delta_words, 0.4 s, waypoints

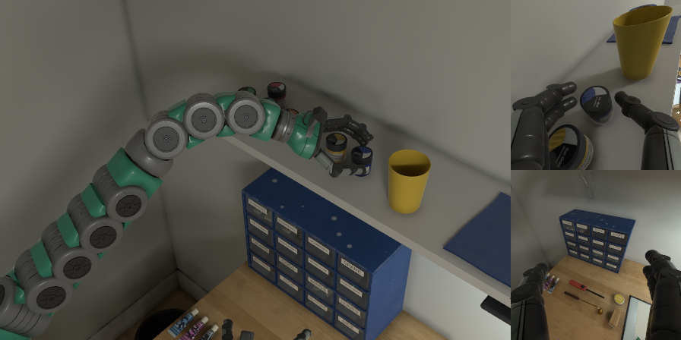R -34 1036 694, 29 36 88, 95 -6 -29, 126, tips 0 -75 146, 12 74 147, -12 74 147. L 158 848 967, 91 40 -7, -21 30 -93, 51, tips 0 34 146, 12 -33 147, -12 -34 147. Camera 2204, -3 67 74, 100 5 0

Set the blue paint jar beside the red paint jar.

R right 0 L right 0 tipaway 0 close 12t500493500i500507500m500507500
